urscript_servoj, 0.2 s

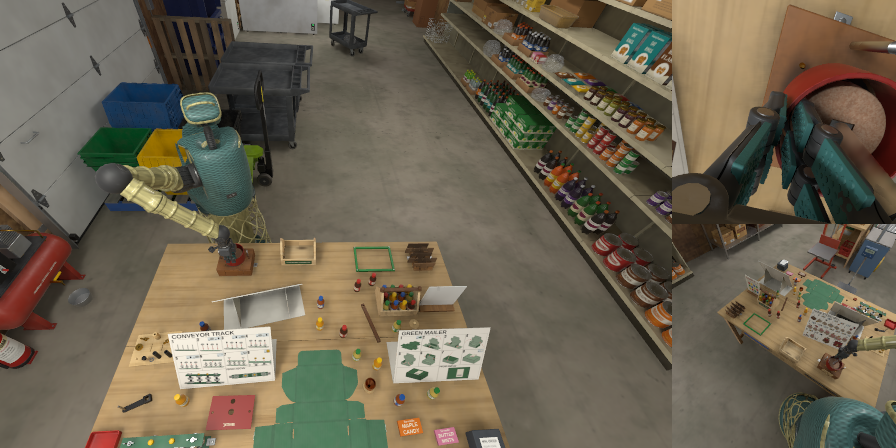R joints 139 26 25 134 -69 -37 11, 519 -152 144, -3 2 -100, -86 51 3, 9. Torso joints 704. Base. Camera 1564 -231 1518, -53 40 -75, 55 84 6
servoj([2.4324, 0.4462, 0.4421, 2.3341, -1.2066, -0.6411, 0.1949])
rq_move(235)
set_torso([0.704])
set_base([0.000, 0.000, 0.0000])

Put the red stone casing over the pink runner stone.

servoj([2.4267, 0.4453, 0.4397, 2.3326, -1.2090, -0.6365, 0.1944])
rq_move(255)
set_base([0.000, 0.000, -0.0001])
